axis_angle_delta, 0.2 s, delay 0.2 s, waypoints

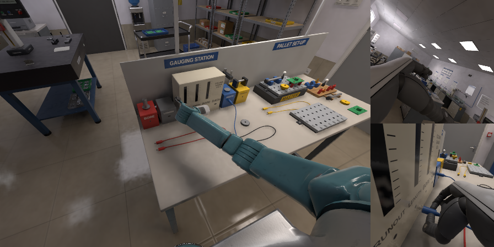R 642 -318 37, 56 -11 -82, -4 -99 11, 1, tips 17 35 106, 19 57 108, 6 45 63. L 142 417 633, 99 12 -4, 10 -92 -37, 96, tips 15 12 123, 21 -106 124, 4 -106 125. Base. Head -22 45. Camera 134 -31 544, 66 -27 -71, -38 -93 0

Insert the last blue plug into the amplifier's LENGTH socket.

right position: 1.1 -0.1 0.1; rotation: -0.98 0.15 0.11 2.8; gripper: 0.0; thumb: 0.2 1.2 -0.6; index: 0.2 -1.3 -0.8; middle: 0.0 0.0 -0.1
base: 0.0 0.0 0.0
